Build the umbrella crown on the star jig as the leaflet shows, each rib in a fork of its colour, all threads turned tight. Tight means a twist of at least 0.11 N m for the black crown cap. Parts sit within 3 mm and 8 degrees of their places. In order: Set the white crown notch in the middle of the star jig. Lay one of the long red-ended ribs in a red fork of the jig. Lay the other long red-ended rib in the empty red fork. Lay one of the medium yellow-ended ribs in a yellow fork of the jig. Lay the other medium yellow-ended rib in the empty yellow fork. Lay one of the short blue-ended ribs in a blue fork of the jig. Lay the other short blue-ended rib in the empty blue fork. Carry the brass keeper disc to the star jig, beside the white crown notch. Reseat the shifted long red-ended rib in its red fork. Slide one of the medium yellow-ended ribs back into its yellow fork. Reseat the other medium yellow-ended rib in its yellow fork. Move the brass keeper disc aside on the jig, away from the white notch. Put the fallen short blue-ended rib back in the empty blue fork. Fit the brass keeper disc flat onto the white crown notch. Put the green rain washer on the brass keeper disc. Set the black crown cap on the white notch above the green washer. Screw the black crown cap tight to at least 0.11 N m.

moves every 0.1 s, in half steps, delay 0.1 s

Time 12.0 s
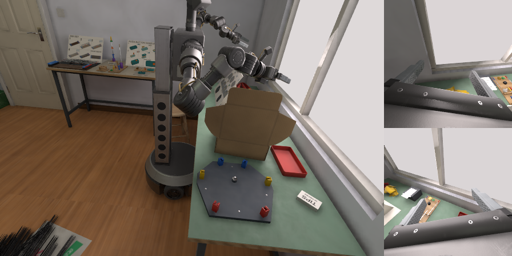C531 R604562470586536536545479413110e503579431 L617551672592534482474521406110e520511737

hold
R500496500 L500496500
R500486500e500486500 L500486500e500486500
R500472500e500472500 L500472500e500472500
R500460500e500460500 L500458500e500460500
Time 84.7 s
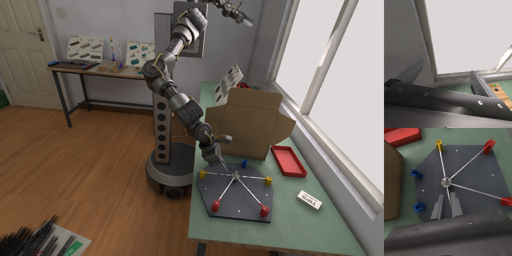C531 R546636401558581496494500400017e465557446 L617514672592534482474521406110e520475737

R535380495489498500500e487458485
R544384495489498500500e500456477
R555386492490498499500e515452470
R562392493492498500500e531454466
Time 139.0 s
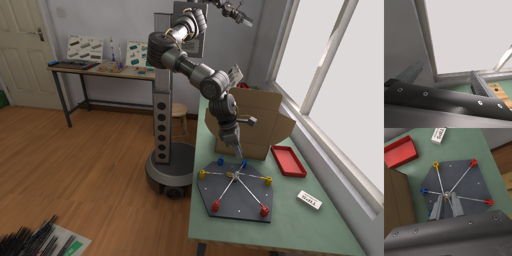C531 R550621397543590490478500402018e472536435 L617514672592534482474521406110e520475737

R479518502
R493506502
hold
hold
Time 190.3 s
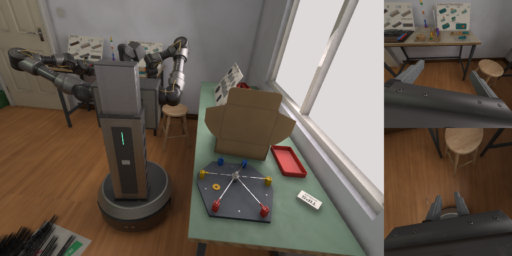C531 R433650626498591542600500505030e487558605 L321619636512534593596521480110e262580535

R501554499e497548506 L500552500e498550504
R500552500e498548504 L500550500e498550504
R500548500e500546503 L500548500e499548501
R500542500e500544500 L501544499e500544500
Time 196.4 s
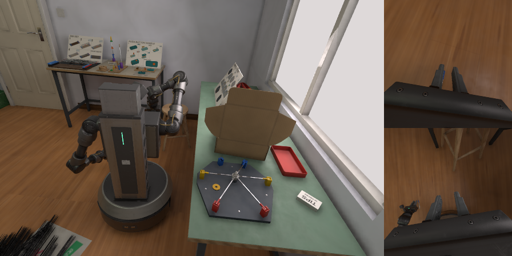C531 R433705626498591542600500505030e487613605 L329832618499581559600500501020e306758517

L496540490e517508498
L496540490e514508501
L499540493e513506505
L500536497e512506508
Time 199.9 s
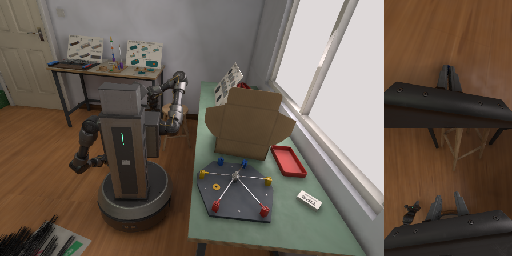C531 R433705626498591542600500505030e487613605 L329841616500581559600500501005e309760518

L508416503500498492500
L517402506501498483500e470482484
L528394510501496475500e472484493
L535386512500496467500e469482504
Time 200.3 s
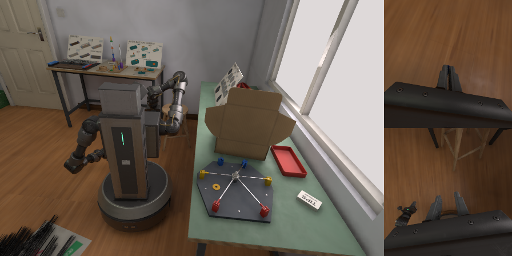C531 R433705626498591542600500505030e487613605 L332821617507580560599489503005e302756514

L539384513499494463500
L538382515500494462500
L540384515499494460500
L542384516498496459500
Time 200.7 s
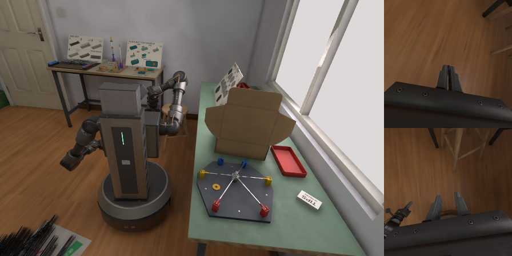C531 R433705626498591542600500505030e487613605 L340796620525575561593463507005e295752519

L543384515496496460500
L543382515495496459500
L543382515495496456500
L545382516495496456500
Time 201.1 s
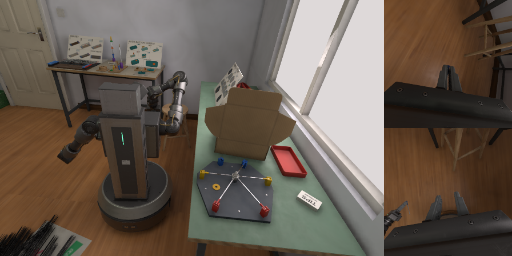C531 R433705626498591542600500505030e487613605 L349772623544567560578438511005e286745531

L547380516494496454500
L549380515492498453500
L550380517491498451500
L552380518490500450500e502490552
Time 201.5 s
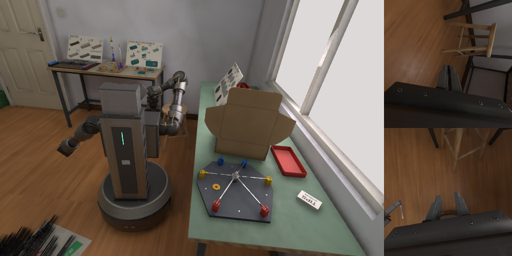C531 R433705626498591542600500505030e487613605 L359747626562552559553417517005e281738543

L554382518488500446500
L557382518487502441500
L560384518486504440500
L564384520483504437500
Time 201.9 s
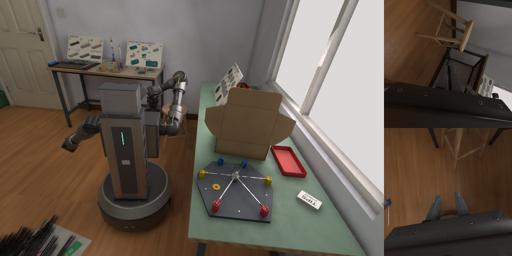C531 R433705626498591542600500505030e487613605 L371722630580528554517405525005e285739553

L565386522482508433500
L567392523481510431500
L565400522481514431500
L563410519482514435500
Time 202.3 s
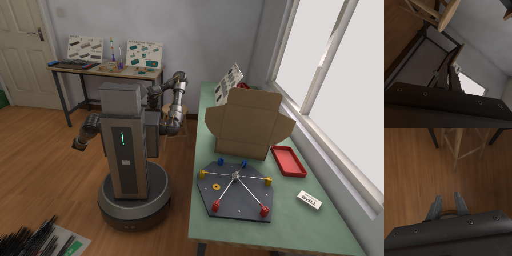C531 R433705626498591542600500505030e487613605 L385700634589494546473412539005e300746563

L547432516487512450500
R496496504500502503488 L531456510492508467500
R472476517498506513500 L515478505495504483500
R447456534497512527500
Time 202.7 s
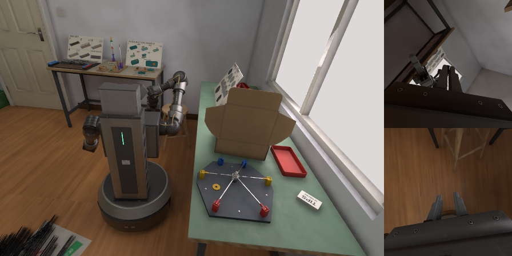C531 R431703627495591542600504503018e488613605 L392689637587473541454425548005e313751567

R427438545495518539500
R417430546492522545500
R413424535489524550500
R415426520486526556500e529514506
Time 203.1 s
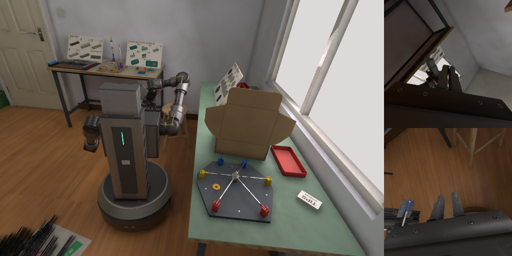C531 R415690636474588539593533487018e492615605 L392689637587473541454425548005e313751567

R427434496483526561500e542522508 L500498500
R438444470480526564500e549528509
R453456443476526563500
R467466428475522558500
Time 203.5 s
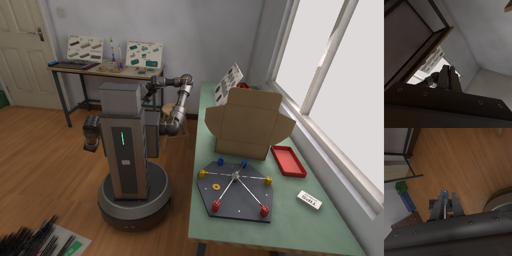C531 R401678631444575535566566464018e501620607 L392689637587473541454425548005e313751568

R481480434481516544500
R490490453486510529500
R496496474
R499498493498500504500
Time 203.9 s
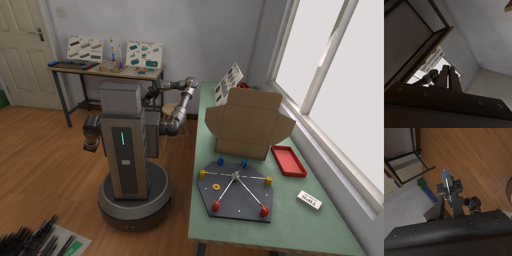C531 R399675621431564534546575452018e507624608 L392689637587473541454425548005e313751568

hold
hold
R491512505
R481522512500498503500
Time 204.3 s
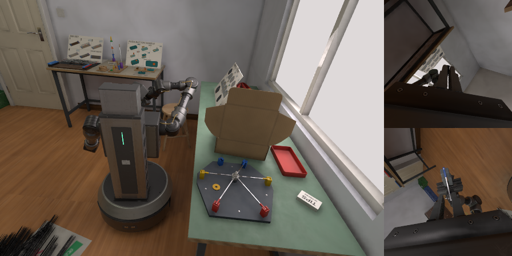C531 R398675621430563533545575452018e506625608 L392689637587473541454425548005e313751568

R472530517
R469532520
R468530515
R472526514
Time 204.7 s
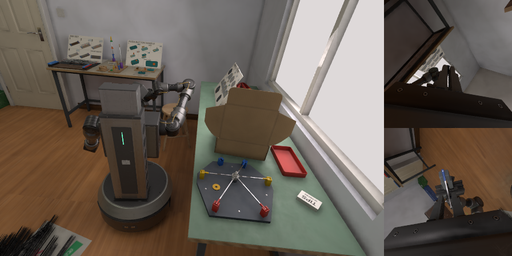C531 R392682625429563533545576452018e501630614 L392689637587473542454425548005e313751568

R481518509
R488510505
R494504503
hold
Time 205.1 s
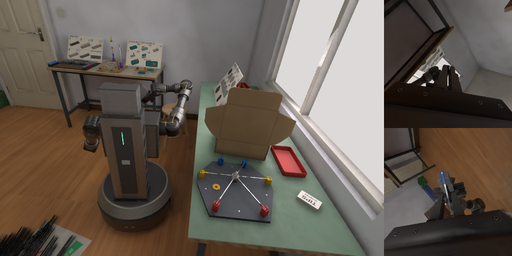C531 R389685626429563533545576452018e497632615 L392689637587473541454425548005e313751568

hold
R501498499500500500482
hold
hold
R500500500
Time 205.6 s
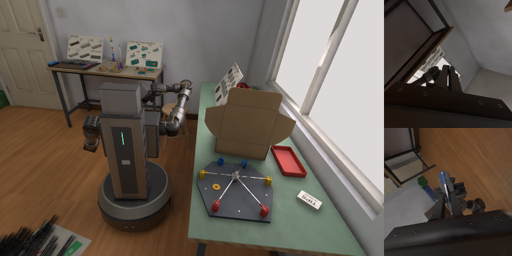C531 R389684626429563533545576452004e498632615 L392689637587473541454425548005e313751568

hold
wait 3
L500500500500500500517
hold
hold
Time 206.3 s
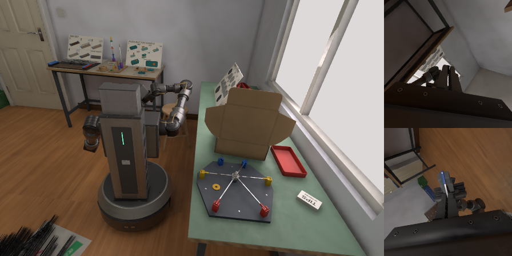C531 R389684626429563533545576452003e498632615 L392689637587473541454425548019e313751568

hold
hold
hold
L486504494e496504490
L471508486
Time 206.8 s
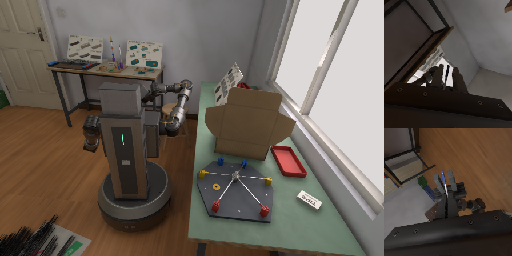C531 R389684626429563533545576452003e498632615 L391689636587473542454425548022e313751567

L456514478
L446518473
L438520470
L438520470
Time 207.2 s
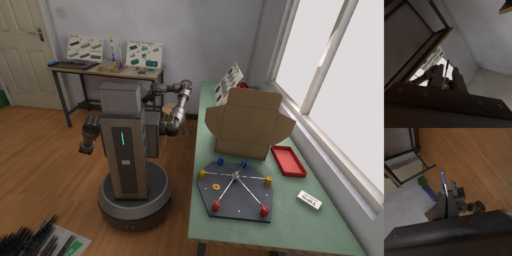C531 R389684626429563533545576452003e498632615 L380693631587473542454425548022e305752557

L452514476
L468510483
L485504492
hold
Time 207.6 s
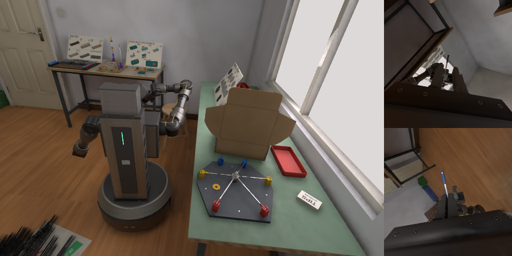C531 R389684626429563533545576452003e498632615 L372695627587473541454425548022e299751549

hold
hold
hold
R500496500e499490496 L500496500
R500490500e499484496 L500490500e503492500
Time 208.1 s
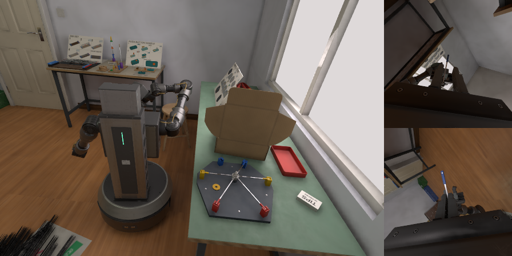C531 R389684626429563533545576452003e498632615 L372695627587473541454425548022e299751550

R500484500e499480499 L500484500e503484500
R500478500e500476500 L500478500e503478500
R500470500e500472500 L500472500e500470500
R501464499e500466500 L500464500e500464500
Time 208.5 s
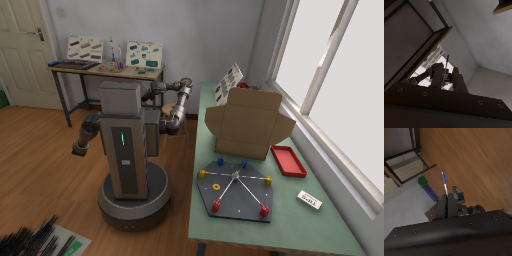C531 R389679626429563533545576452003e498626615 L372690627587473541454425548022e300747550

R500458500e500460500 L500458500e499458501
R500452500e499454499 L500452500e498456504
R499448499e500452497 L501446499e498454507
R500450500e500452497 L501448499e498454504
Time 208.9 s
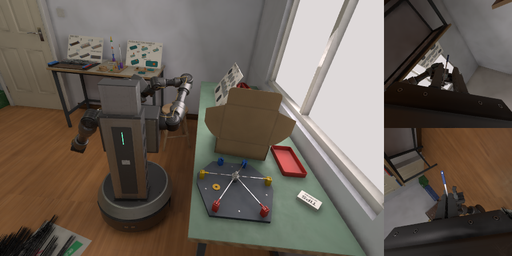C531 R389670626429563533545576452003e498617614 L372680627587473541454425548022e299737551

R500452500e500454500 L500454500e499456501
R500458500e500458500 L500460500e500458500
R500458500e500458500 L500458500e500458500
R500458500e500458500 L500458500e500458500
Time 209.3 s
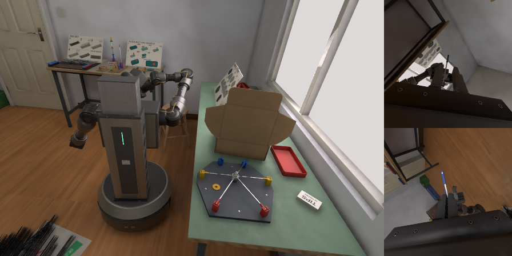C531 R389660626429563533545576452003e498608614 L373671627587473541454425548022e299728551

R500460500e500460500 L500460500e501458499
R500460500e500460500 L500460500e501460499
R500460500e500460500 L500458500e501458499
R501456499e500458500 L500456500e500458500
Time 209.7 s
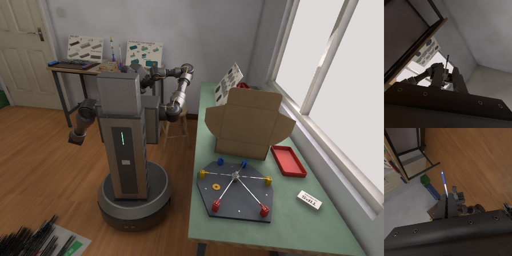C531 R389651626429563533545576452003e498599614 L372662628587473541454425548022e299720551

R501458499e500458500 L501458499e500458500
R500458500e500458500 L500460500e501458499
R500456500e500456500 L500456500e500456500
R500458500e500456500 L500456500e500456500
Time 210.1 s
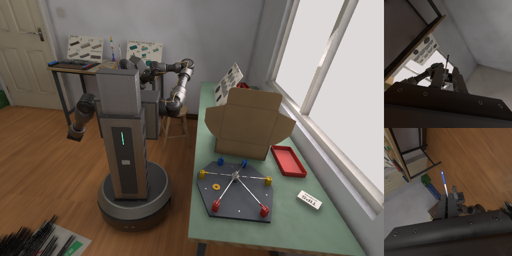C531 R389642626429563533545576452003e498590614 L372653628587473541454425548022e299711551

R500458500e500456500 L501458499e499456499
R500456500e500458500 L500458500e500458500
R500456500e500458500 L500456500e500458500
R500458500e500458500 L499456499e500458500
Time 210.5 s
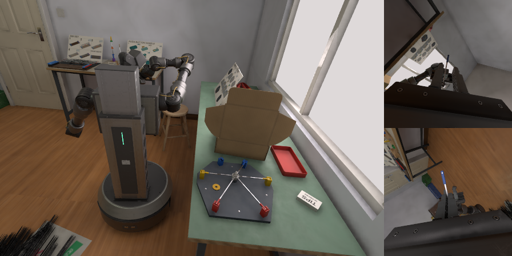C531 R389633626429563533545576452003e498581614 L373644628587473541454425548022e299701551

R500458500e500458500 L499458499e500458500
R500458500e500458500 L500458500e500458500
R500458500e500458500 L500460500e500458500
R501460499e500460500 L500460500e501460499
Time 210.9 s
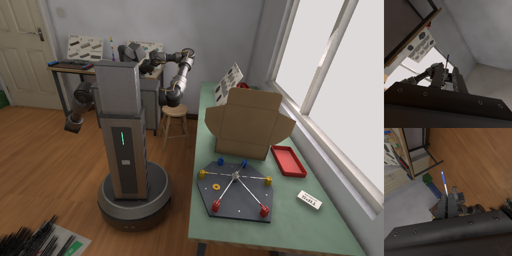C531 R389625626429563533545576452003e498572614 L372635627587473541454425548022e299693551

R500458500e500458500 L500456500e500458500
R500458500e500458500 L500458500e500458500
R500460500e499460501 L500460500e500458500
R500458500e500460500 L500460500e500458500
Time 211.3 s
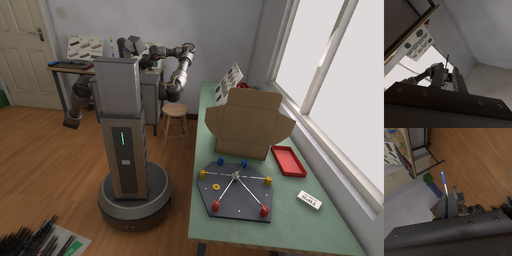C531 R389616626429563533545576452003e498564614 L372627627587473541454425548022e299684551

R500456500e500458500 L501456499e499458501
R500458500e500458500 L501458499e500458500
R501460499e500458500 L500460500e501458499
R501458499e500458500 L500458500e500458500
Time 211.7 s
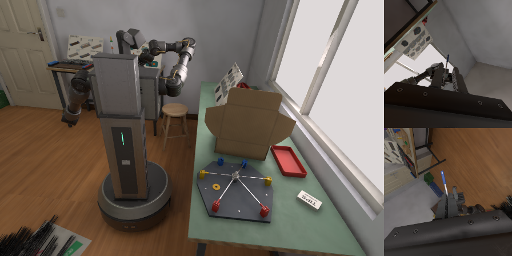C531 R389607626429563533545576452003e498555614 L372618627587473541454425548022e299675551

R500458500e500458500 L500458500e500458500
R500458500e499458501 L500456500e500458500
R500456500e500456500 L500456500e500456500
R500456500e500456500 L500456500e500456500
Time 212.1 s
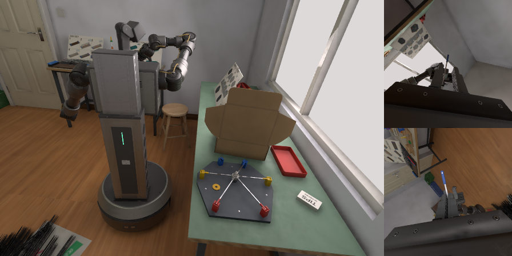C531 R389598626429563533545576452003e498546614 L372609627587473541454425548022e299666551

R500456500e500456500 L500456500e500456500
R500458500e500458500 L500458500e500458500
R500460500e499460501 L500460500e501460499
R500464500e500462503 L500466500e503460494
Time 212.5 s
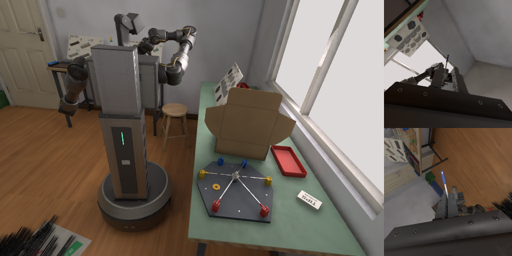C531 R389589626429563533545576452003e498537614 L372600627587473541454425548022e299657551

R500472500e498466504 L501472499e503464492
R500480500e499476501 L501480499e502474496
R500486500e500486500 L500486500e500486500
R500492500 L499492501e500494503
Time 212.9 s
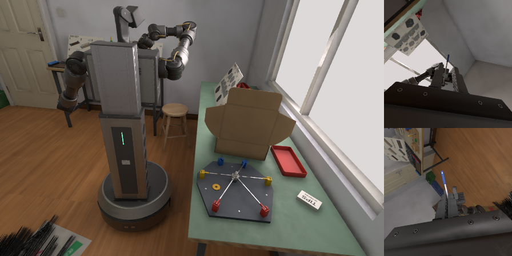C531 R389585626429563533545576452003e497532615 L373596627587473541454425548022e300652550

hold
hold
hold
R501494499 L501494499
R501488499e500488500 L501488499e500488500
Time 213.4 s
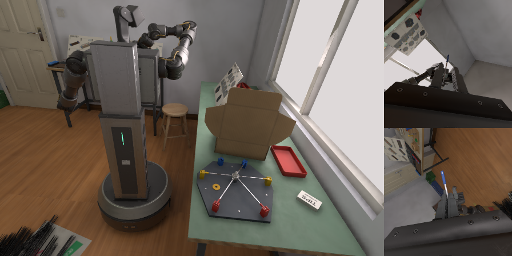C531 R389584626429563533545576452003e498531615 L372595627587473541454425548022e300651550

R500478500e499478501 L500478500e499476499
R500468500e499468501 L500468500e499466499
R499460499e499462501 L500460500e500460500
R500452500e499454499 L500452500e500456503
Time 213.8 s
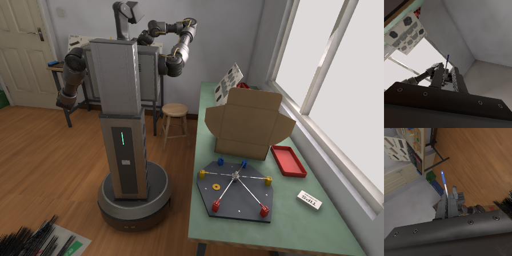C531 R389578626429563533545576452003e498525615 L372589627587473541454425548022e299645550

R500444500e502448496 L500444500e498452507
R501446499e502450496 L501446499e497452506
R501452499e500454500 L501452499e499454501
R500458500e499456501 L500458500e501456499
